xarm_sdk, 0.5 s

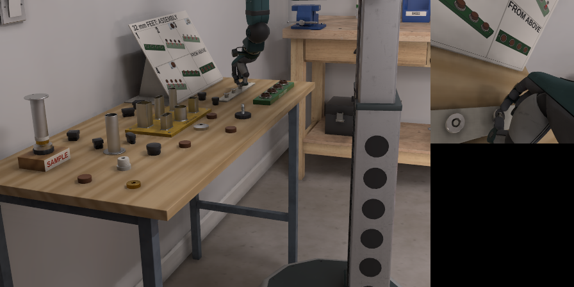R 350 -393 15, 0 0 -100, 57 -82 0, 6, tips 18 31 107, 18 61 108, 7 44 68. Base. Camera 8 1684 504, 20 -93 -32, -98 -20 -4
arm.set_servo_cartesian([349.6, -393.3, 14.5, 179.9, 0.2, 34.9])
arm.set_gripper_position(53)
arm.move_thumb(17.9, 31.3, 107.0)
arm.move_index(18.0, 60.6, 108.3)
arm.move_middle(6.7, 43.9, 67.9)
base.move(0.0, 0.0, 0.0)

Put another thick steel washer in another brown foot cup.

arm.set_servo_cartesian([324.1, -388.5, 50.4, 179.9, 0.2, 32.6])
arm.set_gripper_position(0)
arm.move_thumb(18.0, 37.2, 104.6)
arm.move_index(19.2, 53.7, 105.1)
arm.move_middle(6.7, 44.9, 63.5)
base.move(0.1, 0.0, 0.0)
